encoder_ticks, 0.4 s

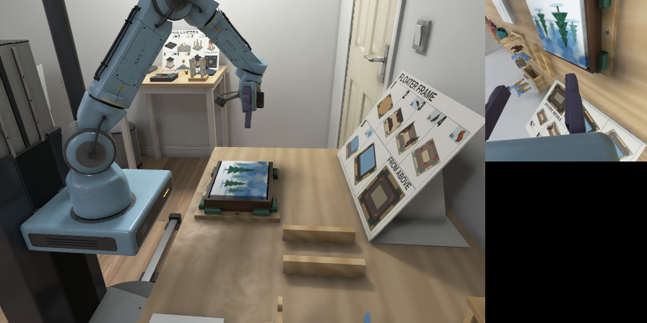R joints -34 31 10 104 -72 105 27, 438 177 939, 0 -77 -64, -1 64 -77, 72. Torso joints 424. Camera 525 -696 1249, -11 89 -44, 99 11 -3
1665,2403,2158,3233,1230,3243,2356,72,424

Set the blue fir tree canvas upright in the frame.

done
